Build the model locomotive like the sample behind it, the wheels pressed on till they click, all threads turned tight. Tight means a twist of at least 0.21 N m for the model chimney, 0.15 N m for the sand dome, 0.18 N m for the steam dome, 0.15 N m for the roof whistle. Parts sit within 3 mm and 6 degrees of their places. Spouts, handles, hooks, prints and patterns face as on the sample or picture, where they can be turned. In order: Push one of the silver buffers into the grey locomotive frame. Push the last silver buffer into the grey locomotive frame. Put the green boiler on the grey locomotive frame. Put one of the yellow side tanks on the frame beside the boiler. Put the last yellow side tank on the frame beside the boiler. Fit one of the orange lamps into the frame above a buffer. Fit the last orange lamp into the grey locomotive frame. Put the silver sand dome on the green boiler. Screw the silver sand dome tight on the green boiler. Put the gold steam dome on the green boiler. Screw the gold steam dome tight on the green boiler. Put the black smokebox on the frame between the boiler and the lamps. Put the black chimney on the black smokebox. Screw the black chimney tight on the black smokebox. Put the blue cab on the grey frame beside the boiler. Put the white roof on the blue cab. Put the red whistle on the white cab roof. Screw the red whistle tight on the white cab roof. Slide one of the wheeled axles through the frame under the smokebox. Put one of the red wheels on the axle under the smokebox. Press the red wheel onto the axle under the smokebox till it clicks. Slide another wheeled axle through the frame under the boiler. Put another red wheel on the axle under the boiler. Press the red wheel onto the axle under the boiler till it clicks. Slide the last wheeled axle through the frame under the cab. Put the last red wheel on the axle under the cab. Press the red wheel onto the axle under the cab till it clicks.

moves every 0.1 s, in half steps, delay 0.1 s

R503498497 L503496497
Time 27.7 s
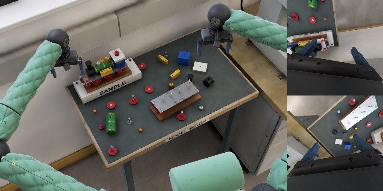C555 R563813528500600500401500487110e672777467 L406829515500600500401500487110e362793398

R503496497 L503494497
R503488497e490496510 L503488497e506492514
R501480499e490486510 L501480499e506482514
R501470499e490478510 L503470497e506472514
R503464497e490472510 L503462497e506466514
R503456497e490466510 L503456497e506462517
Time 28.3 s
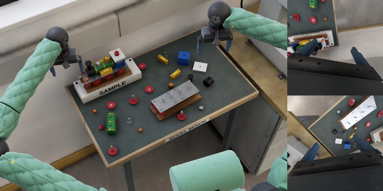C555 R563810528500600500401500487110e672774467 L406825515500600500401500487110e362789397

R503448497e490460510 L503448500e506456517
R503444497e490458510 L503444497e507452515
R503448497e490460510 L503446497e507454515
R503454497e490460510 L503450497e506456514
R501452499e490458510 L503450500e507454515
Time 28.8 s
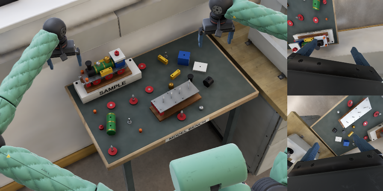C555 R563798528500600500401500487110e672763466 L406813515500600500401500487110e362778398

R501454499e490460510 L503452497e507454515
R503456497e490462510 L503456497e506458514
R503456497e490462510 L503454497e506458514
R503456497e490462510 L503454497e506458517
R503454497e490462510 L503452497e507456515
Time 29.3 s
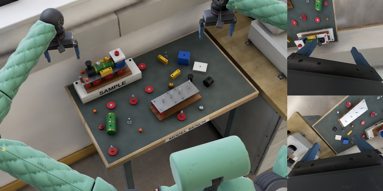C555 R563786528500600500401500487110e672751466 L406802515500600500401500487110e362767398

R504458498e490466510 L503458497e505460515
R504456498e490464510 L504454498e506458517
R503456497e490462510 L503454497e506456517
R503456497e490462510 L503456497e507456515
R503458497e489464512 L503456497e505458515
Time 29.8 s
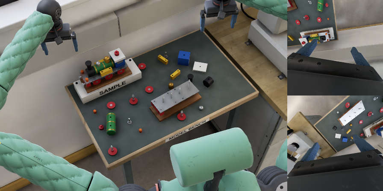C555 R563775528500600500401500487110e672741466 L406790515500600500401500487110e362756398

R503454497e489462512 L503452497e506456517
R503450497e489460512 L503450497e506454517
R503450497e489460512 L503450497e506454517
R503452497e489460512 L503452497e506454517
R503456497e490460510 L503454497e506454517
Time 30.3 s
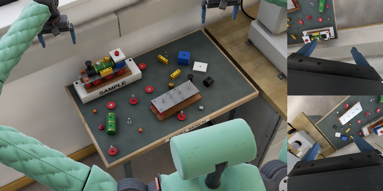C555 R563764528500600500401500487110e672729466 L406779515500600500401500487110e362744397

R503452497e490458510 L504450498e506452517
R503452497e489458512 L504450498e508452518
R503450497e488456510 L503448497e509452517
R503454497e488460510 L503452497e507456515
R503456497e489464512 L503456497e506458517
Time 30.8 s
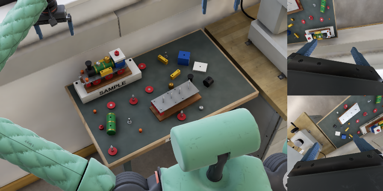C555 R563752528500600500401500487110e672717466 L406767515500600500401500487110e362732397

R504454498e489462512 L503454497e506456517
R504456498e489462512 L503454497e506454517
R503464497e490466513 L503462497e506458517
R503472497e490470513 L503470497e506466517
R503480497e489482512 L503478497e506476517
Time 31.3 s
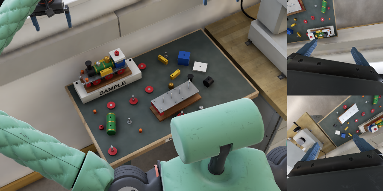C555 R563742528500600500401500487110e673706466 L406757515500600500401500487110e362722397

R503490497e489496512
hold
hold
hold
hold
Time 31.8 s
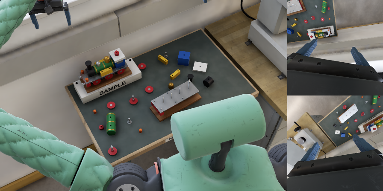C555 R563740528500600500401500487110e673703466 L406755515500600500401500487110e362719397

hold
B499499505
B497496516
B494492530
B491489543
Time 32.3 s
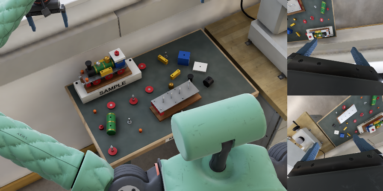C555 R559740529500600500401500484110e671703468 L402755511500600500401500484110e361719393

R504494493 B488486554
B486483564
B485481571
B485480578
B485480578
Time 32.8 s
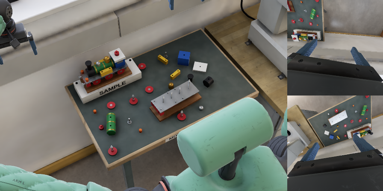C555 R528739521500600500407500463110e652703487 L379754470500600500407500463110e364719350

B484479580
B484480576
B486482571
B488485561
B489487550
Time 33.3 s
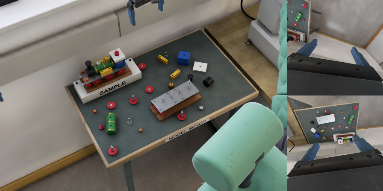C555 R492739506500600500420500440110e621703505 L363754417500600500420500440110e380719296

B491490540
B495494526
B498497512
hold
hold
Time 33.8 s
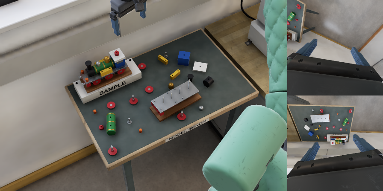C555 R480739497500600500427500432110e605704511 L360755395500600500427500432110e392718274

hold
hold
R504508496503504500460
R503528497503510500460
R499558499507522498460
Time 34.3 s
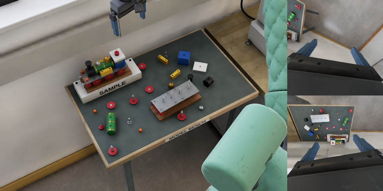C555 R480741497500600501425501433102e605703511 L360755395500600500427500432110e393719273

R497580500510530498460e478512506 L503498503
R494594497511534500460e472512506
R496600496514536500460e468516508
R496602493513538498460e462518508
R497602492513538498480e456518508
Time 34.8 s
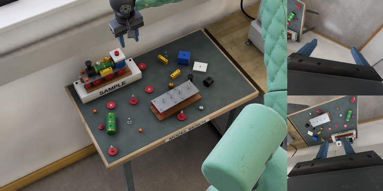C555 R478764497503599510410508457034e603706512 L360755396500600500427500432110e393719274

R497600494513538498500e451520508
R497602494514538500500e445522508
R496602496514538500500e441524507
R496600496513538498500e436526506
R497604494513538498500e432530505
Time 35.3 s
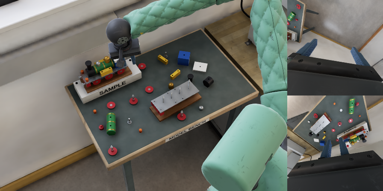C555 R476791495510598520401512491025e593710513 L360755395500600500427500432110e393718274

R496602493514538500500e429532505
R496602493514538500500e427536505
R498600493513538498500e425540503
R498602493513536498500e422544501
R496604493514538500500e422550501
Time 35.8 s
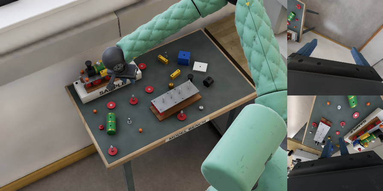C555 R474818494520595526404513526025e578716514 L360755395500600500427500432110e393718273

R496602493514538500500e419554498
R497602492513538498500e421558496
R497602492513538498500e422562495
R496598493514538500500e423568493
R497602492514538500500e438594502
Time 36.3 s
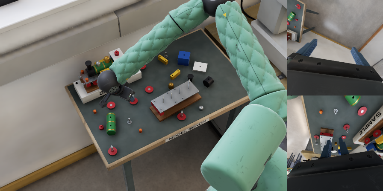C555 R473845492531591529419509558025e561728513 L360755396500600500427500432110e393719274

R497600492514536500500e446612504
R498596493511534500500
R498586493511532500500
R500564494508524500500
R500540494506516500500
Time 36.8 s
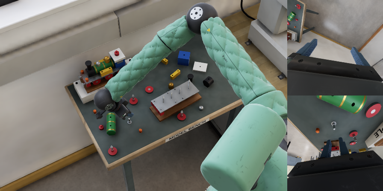C555 R471870490541587528441502581025e548749513 L360755396500600500427500432110e393718273

R501520496503508500500
R501510499501504501500
hold
hold
R503498500500500500500
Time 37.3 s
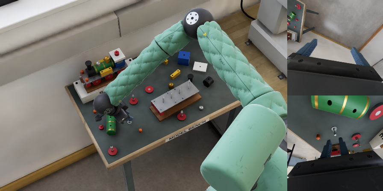C555 R471875489542587527446500584025e545754512 L360755395500600500427500432110e393718273

hold
hold
hold
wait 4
R504496498
hold
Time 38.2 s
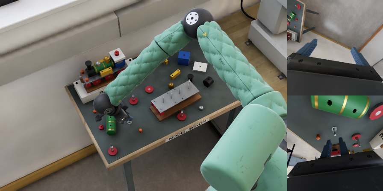C555 R471875489542587527446500584025e545754512 L360755395500600500427500432110e393718273

hold
R503496500
hold
R503498500
R500508503
R500520506
R500530506
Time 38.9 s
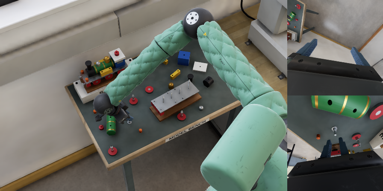C555 R471876490542587527446500584025e545755512 L360755395500600500427500432110e393718273

R501534501
R500526500
R501516499
R503504500
R504500498
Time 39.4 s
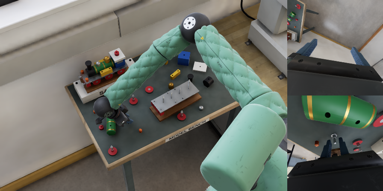C555 R470883490542587527446500584025e543760511 L360755396500600500427500432110e393718273

hold
R503498500500500500475
hold
hold
hold
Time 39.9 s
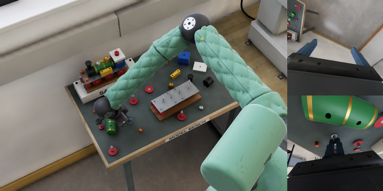C555 R470883490542587527446500584007e543760511 L360755395500600500427500432110e393718273

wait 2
R503484500 L513504507499500499460
R503470497500502503500 L524512515497498497460
R504458493500508514500 L543528530494496492460
R505456489499514524500e536480515 L560540541491496489460
R507458487498518531500e549480519 L573552550490494488460e488494574
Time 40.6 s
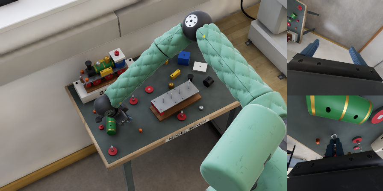C555 R470879489540588526448498586007e546757513 L364758399503600498428501431087e392718277

R505466486498520534500 L578556555488494486466e488496580
R504468484498520534500 L581560557488494486500e488500585
R502468483498518534500 L578558557490494485500e488506588
R504468484498518534500 L576558556490492485500e488508591
R504468484498520534500 L578558555490492485500e490512592
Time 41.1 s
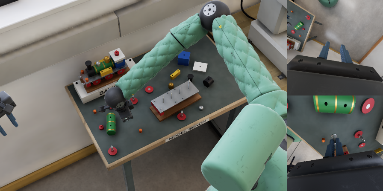C555 R471870486516597520466487593007e562751518 L383774413516598488432502427035e389717293

R504468484499520535500 L581558555490494485500e493514598
R504468484499520535500 L581560557488494483500e494520602
R505466486498520534500 L581558557487494485500e496522603
R504464487498520534500 L581558560488494486500e498526606
R505468486499518533500 L579558559490494485500e500532602
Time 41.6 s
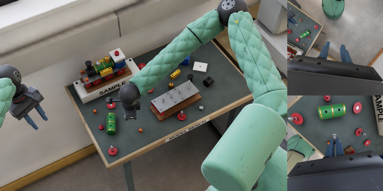C555 R471862482489598518488481597007e579751523 L402790428530593479437503423035e388719314

R504466484501518534500 L578558557490492485500e503538602
R502464486499520535500 L578558557490492485500e505540602
R505464486499520535500 L581560557490494485500e508546604
R505464486498518534500 L578556557490494485500e511550604
R505464486498518534500 L576558556488494486500e515552603
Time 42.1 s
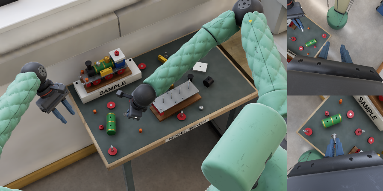C555 R472853479463590522512481598007e593755525 L422806444544586472442504419035e388727336

R504464487499520535500 L576558556488492486500e518556600
R504462487499520535500 L579558556490492485500e521564600
R502464486501520534500 L575556555490492485500
R505462486501520534500 L575558555490494485500e521600591
R504464484499518533500 L575558555490494485500e523606586
